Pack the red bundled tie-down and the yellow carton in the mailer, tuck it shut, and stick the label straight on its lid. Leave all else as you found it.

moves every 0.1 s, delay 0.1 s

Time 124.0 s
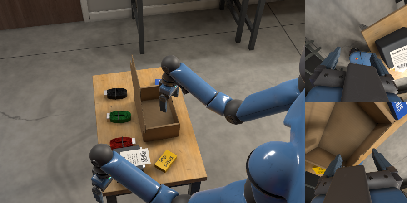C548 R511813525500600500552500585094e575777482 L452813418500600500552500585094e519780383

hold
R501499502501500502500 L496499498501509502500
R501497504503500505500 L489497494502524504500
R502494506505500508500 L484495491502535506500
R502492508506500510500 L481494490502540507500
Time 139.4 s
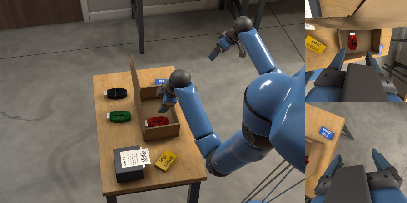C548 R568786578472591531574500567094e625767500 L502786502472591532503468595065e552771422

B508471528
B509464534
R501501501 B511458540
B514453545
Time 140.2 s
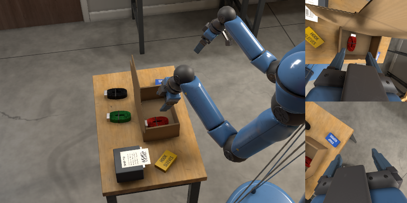C548 R549786593465591524557500582094e622768531 L502786504465591525481468593065e569771438

B520435564
B521434565
B521434566
B522433566
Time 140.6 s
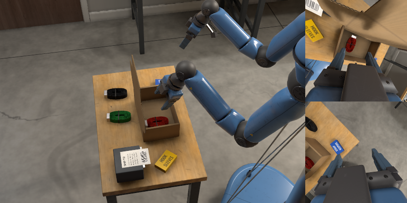C548 R530786603461591516539500592094e614768555 L501786506461591517464468587065e580771454

B521434566
B520435564
B519437562
B518440559
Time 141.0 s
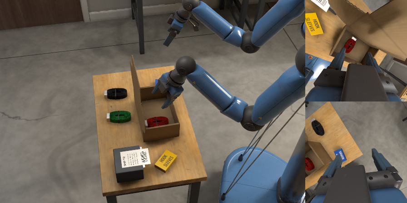C548 R508786608459591508520500598094e600768578 L500786507459591509447468578065e588771472

B517444556
B516448551
B514453546
B512459541
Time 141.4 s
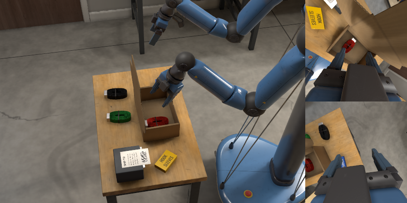C548 R490786609458591501503500600094e585767595 L499786508458591502434468568065e591771489

B510465535
B508471529
B506477522
B504484515
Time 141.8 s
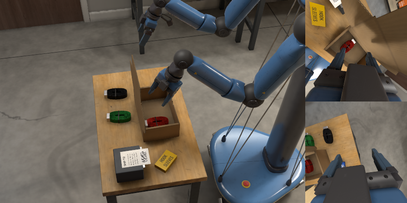C548 R478786607458591496492500600094e574767605 L498786509458591497427468560065e592771499

B502492508
hold
hold
hold
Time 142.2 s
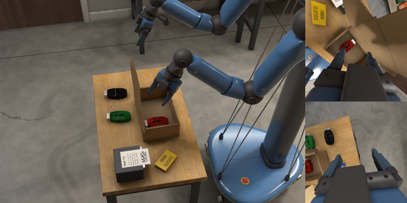C548 R474786607458591495489500599094e571767607 L498786509458591496425468558065e592771502

hold
hold
hold
L502508485500500496512
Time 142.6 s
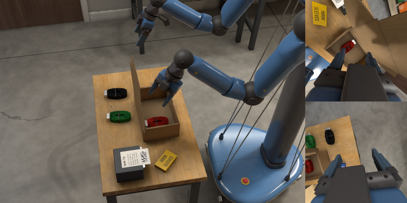C548 R475786606458591495489500599094e571768607 L498786508458591496425468558065e592771502

L506518468500500491500
L508524457501499488500
L509528452501499487500
L508528449501500487500
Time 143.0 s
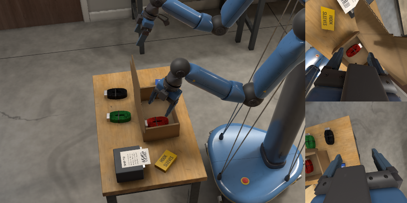C548 R475786607458591495489500599094e571768607 L500793497468595496422476557077e591771499

L508527449501500486500
L508526450501499486500
L508527453501500487500
L507528465501500490500
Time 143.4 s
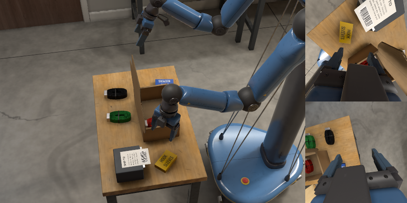C548 R475786606458591495489500599094e571768607 L504806474489599499418492556077e586768491

L506527478501500494500
L503516490500500497500
hold
L500499501
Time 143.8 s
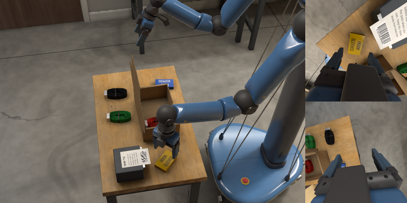C548 R475786606458591495489500599094e571768607 L506816463500600501418500557077e582766486

hold
L500502500
L500514500
L500527500
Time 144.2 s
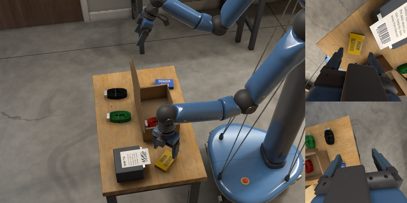C548 R475786607458591495489500599094e571768607 L506817463500600500418500557077e582766486

L501534500
L500534500
L500526500
L500517500
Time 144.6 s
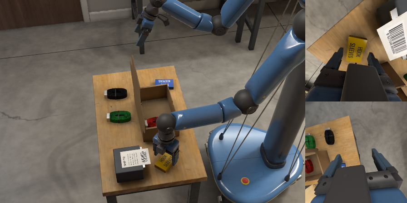C548 R475786606458591495489500599094e571768607 L506830463500600500418500557077e582766486

L500508500
hold
hold
hold
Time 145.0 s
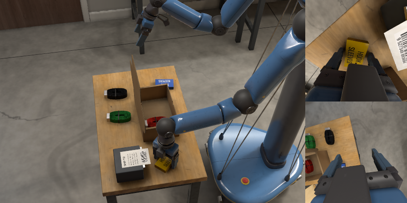C548 R475786606458591495489500599094e571768607 L506835463500600500418500557077e582766486

hold
L501499499
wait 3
L500500500500500500475
hold
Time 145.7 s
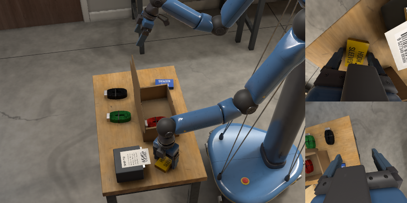C548 R475786606458591495489500599094e571768607 L506835463500600500418500557077e582766486

hold
hold
hold
hold
L500489501500501500500
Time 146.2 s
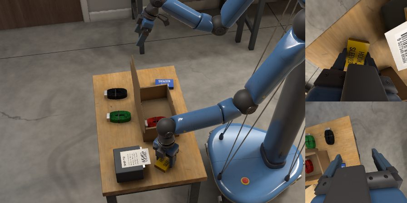C548 R475786606458591495489500599094e571768607 L506835463500600500418500557054e582766486

L500471502501501500500
L500457513505505502500
L499451530511512504500
L498454546514517505500
